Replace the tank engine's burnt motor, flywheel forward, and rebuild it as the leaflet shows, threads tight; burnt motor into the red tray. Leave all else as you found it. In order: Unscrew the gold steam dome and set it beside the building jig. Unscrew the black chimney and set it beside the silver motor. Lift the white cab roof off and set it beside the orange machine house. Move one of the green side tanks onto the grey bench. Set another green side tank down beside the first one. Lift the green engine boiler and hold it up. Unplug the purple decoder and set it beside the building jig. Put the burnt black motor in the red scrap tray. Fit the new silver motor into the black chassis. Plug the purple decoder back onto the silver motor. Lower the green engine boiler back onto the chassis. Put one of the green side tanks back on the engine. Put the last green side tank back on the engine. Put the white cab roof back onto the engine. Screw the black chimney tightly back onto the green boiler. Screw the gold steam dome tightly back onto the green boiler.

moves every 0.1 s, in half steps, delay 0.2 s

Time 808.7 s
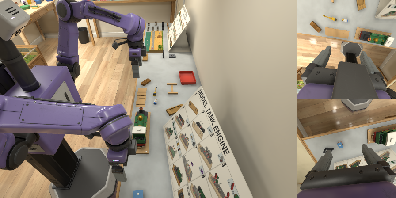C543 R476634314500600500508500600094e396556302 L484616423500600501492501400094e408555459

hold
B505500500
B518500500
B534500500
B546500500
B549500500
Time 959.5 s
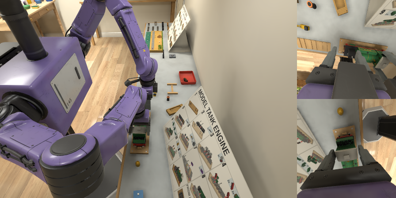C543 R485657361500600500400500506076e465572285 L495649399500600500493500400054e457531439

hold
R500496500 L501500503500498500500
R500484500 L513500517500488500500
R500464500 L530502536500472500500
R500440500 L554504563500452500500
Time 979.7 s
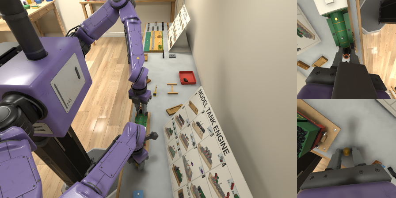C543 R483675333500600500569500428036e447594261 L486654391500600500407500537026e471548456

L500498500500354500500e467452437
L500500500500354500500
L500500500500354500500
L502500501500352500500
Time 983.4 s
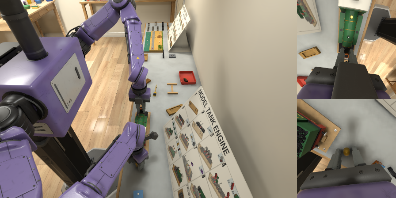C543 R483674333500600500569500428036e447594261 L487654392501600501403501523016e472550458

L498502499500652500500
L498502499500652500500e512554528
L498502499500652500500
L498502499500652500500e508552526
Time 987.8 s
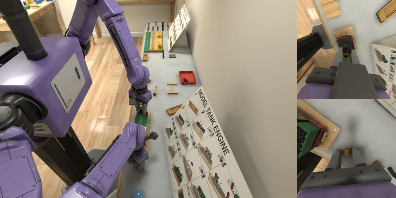C543 R483674333500600500569500428036e447594261 L486654392500600500588500452026e452530424

L500500500500638500500
L500502500500648500500e544526571
L500502500500652500500
L500502500499652502500
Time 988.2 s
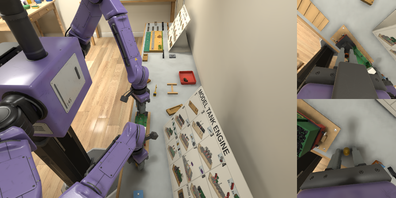C543 R483674333500600500569500428036e447594261 L486654392500600501547500412016e456531431

L501502498499652502500e545544574
L501502498499650502500
L501502498500652500500e539554568
L501502498500652500500
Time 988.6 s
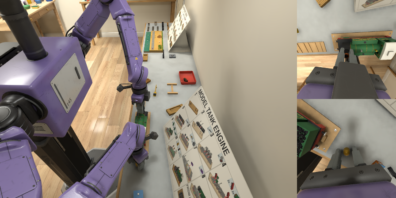C543 R483674333500600500569500428036e447594261 L486654392500600501460501408016e464537443

L501502498500652500500
L499502497499650502500e528560555
L499502497499652502500
L499502497499652502500e523562548
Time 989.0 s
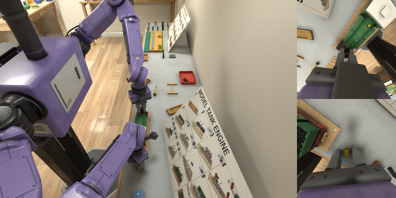C543 R483674333500600500569500428036e447594261 L486654392501600501403501474016e470546454

L498502499499644502500
L498502499500602500500
L498502499500554500500
hold
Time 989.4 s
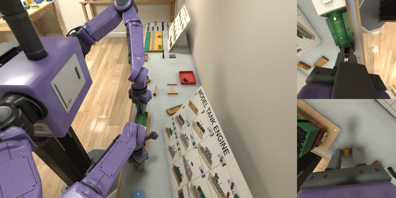C543 R483674333500600500569500428036e447594261 L487654392500600500419500558016e474555462

hold
hold
L498502499500498500515
L498502499500498500510
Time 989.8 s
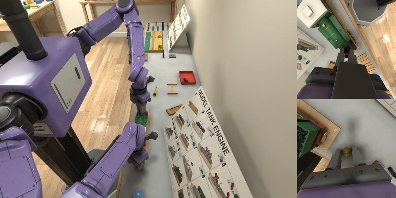C543 R483674333500600500569500428036e447594261 L487654392501600500435500576016e474557463

hold
hold
hold
hold
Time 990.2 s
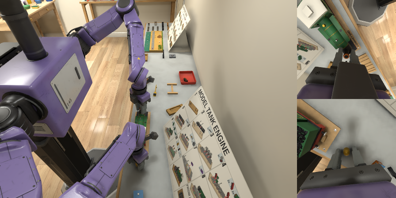C543 R483675333500600500569500428036e447594261 L486654392501600500434500576026e474557463

L500498500500462500500e499492495
L500498500500420500500
L500500500500380500500
L500500500500360500500e483452465
L500500500500352500500
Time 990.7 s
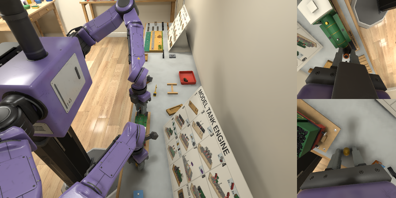C543 R483674333500600500569500428036e447594261 L486654392501600500422500562026e474556462

L500498500500348500500
L500498500500348500500e472446447
L500498500500348500500
L500500500500348500500
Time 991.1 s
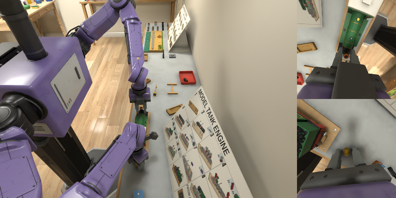C543 R483675333500600500569500428036e447594261 L486654392500600500401500483026e471547455

L500500500500348500500e465452436
L502500501500348500500
L503498499498348499500
L502498501498348499500e458466432
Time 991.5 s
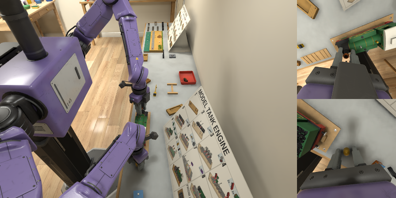C543 R483674333500600500569500428036e447594261 L486654392500600501452501413026e465538445

L500498500500348500500
L500500500500350500500
L501500498500358500500e461484439
L502500501500398500500
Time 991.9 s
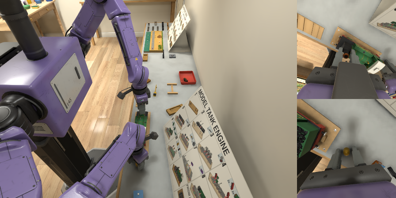C543 R483674333500600500569500428036e447594261 L486654392500600500539500408026e458532433

L500500500
hold
hold
hold
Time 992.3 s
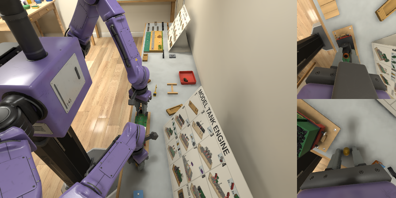C543 R483675333500600500569500428036e447594261 L486654391500600500587500451026e453530425

hold
L500500500500540500474
L500500500500580500500
L500500500500620500500e534512554
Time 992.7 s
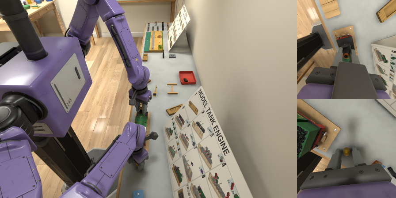C543 R483674333500600500569500428036e447594261 L486654391500600500587500451026e453530425

L500500500500638500500
L500500500500648500500
L500500500500652500500e543532573
L500500500500652500500
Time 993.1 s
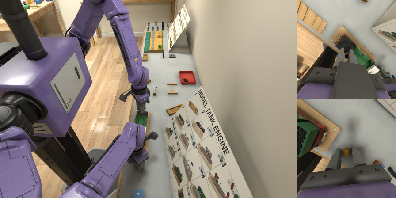C543 R483674333500600500569500428036e447594261 L486654392500600500537500407016e457532432

L500500500500652500500e544546576
L501500498500652500500
L501500498499652502500e538556570
L501500498499650502500
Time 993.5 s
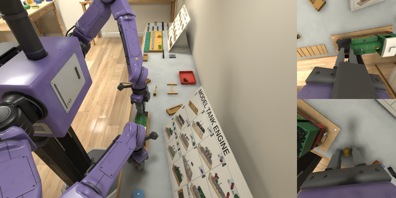C543 R483674333500600500569500428036e447594261 L486654392501600501450501413016e464537444

L499500497499650502500e532560562
L499500497500652500500
L498500499500652500500e525560549
L498500499500652500500
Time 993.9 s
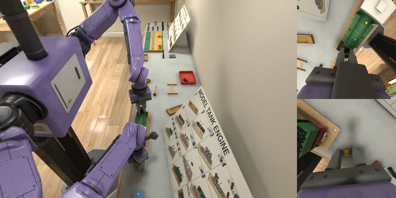C543 R483674333500600500569500428036e447594261 L487654392500600500401500484016e470546455

L498500499499644502500
L498500499499602502500
L498500499499554502500
hold
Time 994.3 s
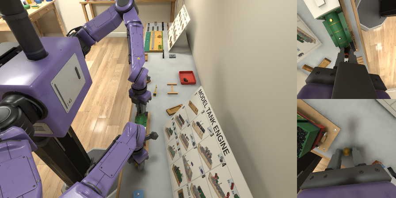C543 R483675333500600500569500428036e447594261 L487654392501600500424500565016e474556462

hold
hold
hold
L498500499500460500515e499492495
L498500499500420500510
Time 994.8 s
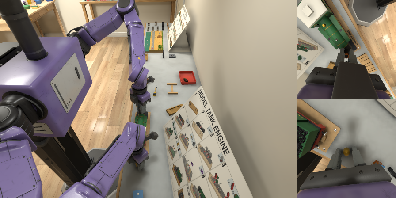C543 R483675333500600500569500428036e447594261 L487654392500600500435500576016e474558464

L500500500500380500500e488462472
L500500500500362500500
L500500500500352500500e480448459
L500498500500348500500
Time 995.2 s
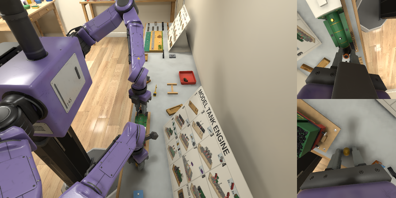C543 R483675333500600500569500428036e447594261 L486654392500600500412500547026e473554461

L500498500500348500500e476448449
L500498500500348500500
L500500500500348500500
L500500500500348500500e463452435
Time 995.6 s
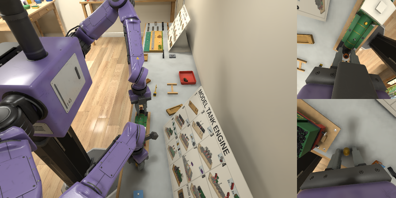C543 R483674333500600500569500428036e447594261 L486654392500600500408500462026e470545453

L502498501500348500500
L500498500500348500500
L502498501500348500500e460466433
L501500498500348500500
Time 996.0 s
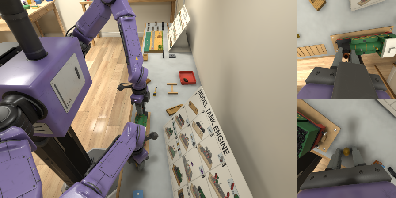C543 R483675333500600500569500428036e447594261 L486655392500600501472501404026e464537442

L501500498498348499500
L502500501498358499500
L502500501500398500500
hold
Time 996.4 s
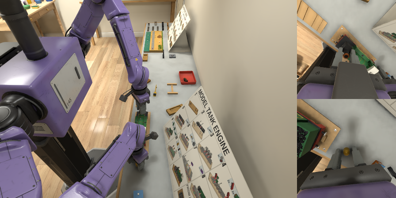C543 R483674333500600500569500428036e447594261 L486654391500600500558500419026e456531430

L500500500
hold
hold
hold
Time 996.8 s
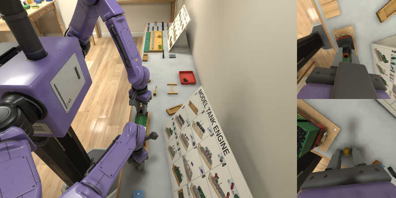C543 R483675333500600500569500428036e447594261 L487655391500600501588500452026e453530424

hold
L500500500500522500474e509502517
L500500500500550500500
L500500500500586500500
L500500500500614500500
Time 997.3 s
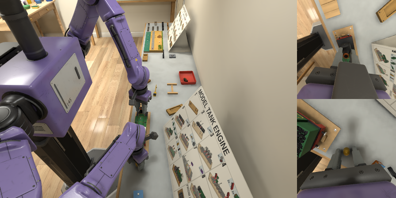C543 R483674333500600500569500428036e447594261 L486654391500600501586500450017e453530425

L500500500500630500500e538520563
L500500500500638500500
L500500500500638500500
L500500500499638502500e541536569
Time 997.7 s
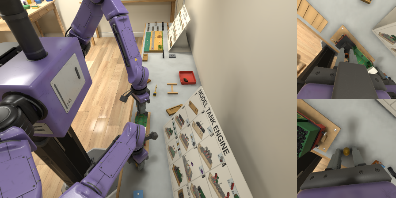C543 R483674333500600500569500428036e447594261 L486654391501600500544500410016e457532432

L500500500499638502500
L500500500500640500500e539546568
L501500498500640500500
L501500498500640500500
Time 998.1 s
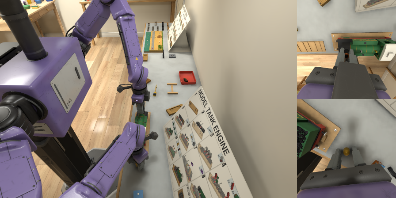C543 R483674333500600500569500428036e447594261 L486655392500600500455500411016e466539447

L501500498500638500500e528554555
L501500498500636500500
L498500499499622502500
L498500499499608502500e517542535
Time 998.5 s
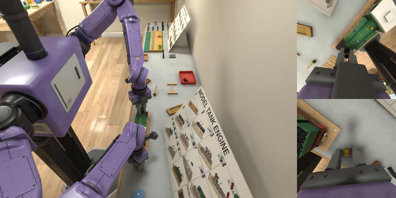C543 R483674333500600500569500428036e447594261 L486654392500600501407501463016e470545454

L498500499499598502500
L498500499500594500500
L498500499500594500500e512536523
L498500499500588500500
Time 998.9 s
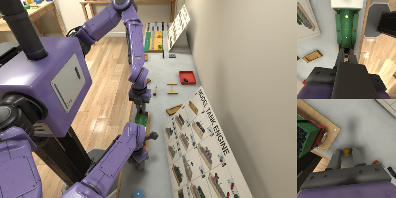C543 R483674333500600500569500428036e447594261 L487654392500600500407500536016e473554461

L498500499500562500500
L498500499500534500500
hold
hold
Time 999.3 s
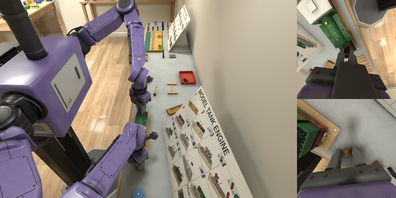C543 R483675333500600500569500428036e447594261 L487654392500600500432500574016e475558464

hold
R500500500500500500464 L498500499500500500517
hold
hold
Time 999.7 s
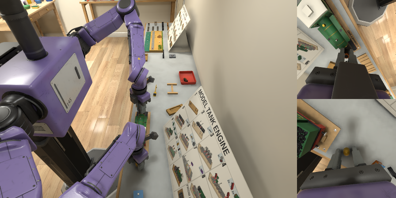C543 R483675333500600500569500428036e447594261 L487654392501600500434500576016e475558464

hold
R500496500 L502496501
R500482500 L500478500
R500464500 L501454503
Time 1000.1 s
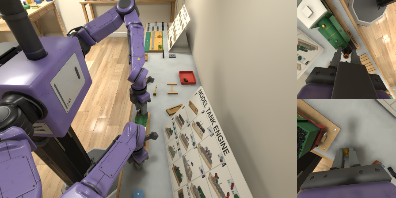C543 R483675333500600500569500428019e447594261 L486654391501600501434500576033e475558464

R500434500 L499432513
R499410502 L500426532e465476549
R500392504 L503454568
R501390514500498500500e499454502 L505490600499500502500
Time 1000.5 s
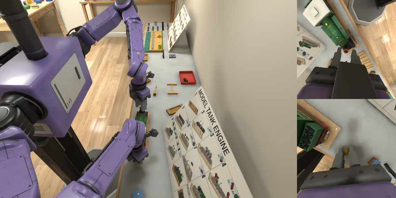C543 R483667332500600500569500428019e446592261 L487647393501600500434500575033e472555466

R502404545499490502500e527460525 L507518605
R505426581499482502500e556466548 L504528594
R506452611499474502500e581470576 L504528578
R506472628500470500500e587478593 L503530575
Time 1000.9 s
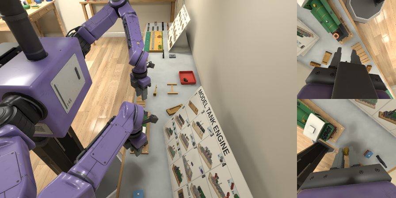C543 R483650336500600500571500430019e446584260 L487644408500600500434501575033e465557480

R505482636500470500500e587488610 L504536590
R506488639501470498500 L505540604
R507500637503470499500 L505538597
R506514628503472499500 L503530575
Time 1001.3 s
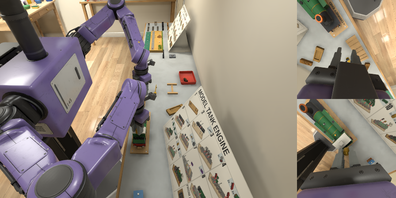C543 R484645357499600499582500443019e460579275 L488650422500600500434500575033e458562492

R504532594503478499500 L501518542
R502542557503486499500e523534557
R502536524
hold
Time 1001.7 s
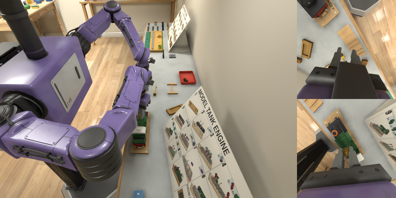C543 R485647378500600499590500456019e471580295 L489655434500600500434500575033e449569501

R501506503
hold
hold
hold
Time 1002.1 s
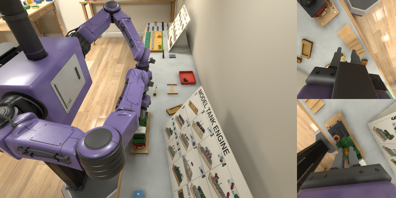C543 R485651380500600500590500457019e472584297 L489654434500600500434500575033e449570501

hold
hold
R502502501
R502504501498500499500
R502508501
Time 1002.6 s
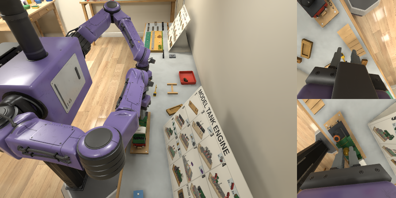C543 R485651380500600500590500457019e472584298 L489655434500600500434500575033e449570501

R500510500
R500512500
R500512500
R500510500
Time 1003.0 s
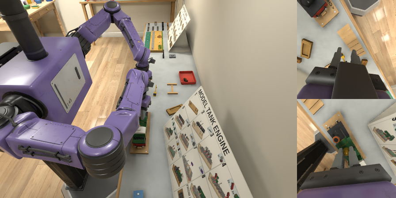C543 R486652380500600499590500457019e472584298 L489655434500600500434500575033e449570501

R500508500
R500500500
hold
hold
hold
